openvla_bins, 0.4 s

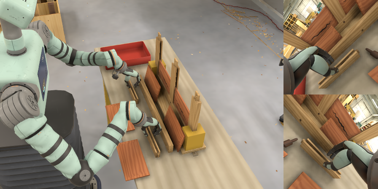R 38 169 1338, 1 76 65, 95 -21 23, 21, tips 13 23 104, 19 56 105, 3 57 104. L -46 -45 1572, 0 76 65, -96 18 -20, 20, tips 13 -22 104, 17 -55 105, 3 -55 105. Base. Camera 1075, 0 -75 -67

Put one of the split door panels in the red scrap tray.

115 113 103 100 100 92 126 128 125 128 127 132 128 128 131 128 150 126 61 114 130 126 84 128 128 128 129 127 128 128 126 128 128 128 128
